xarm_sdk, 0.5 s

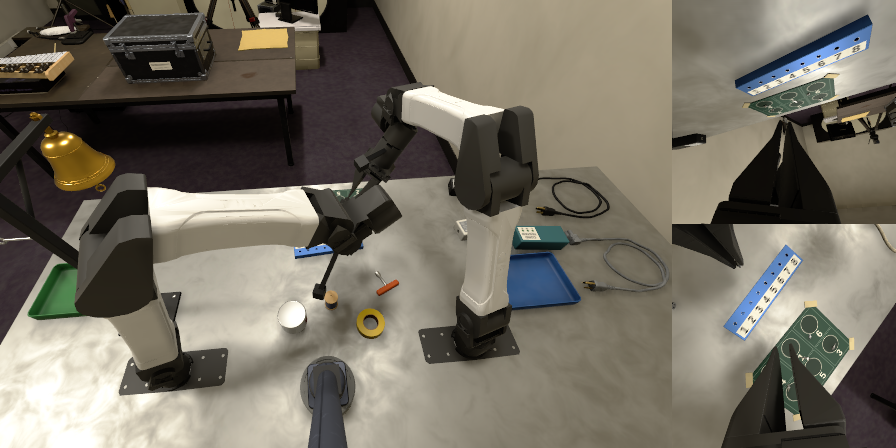R 382 -93 925, -12 49 -86, 59 73 33, 12. L 281 -45 897, 69 -13 -71, 48 82 32, 6. Camera -86 -7 1437, 60 -6 -80, -9 -100 0
right.set_servo_cartesian([382.5, -93.3, 925.4, 159.0, -22.4, 149.4])
right.set_gripper_position(137)
left.set_servo_cartesian([280.9, -45.1, 897.1, 155.6, 39.0, 133.8])
left.set_gripper_position(68)

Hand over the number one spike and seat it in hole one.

right.set_servo_cartesian([447.5, -126.8, 943.4, 165.7, -7.7, 123.7])
left.set_servo_cartesian([305.8, -81.5, 875.7, 173.5, 35.0, 148.1])
left.set_gripper_position(53)
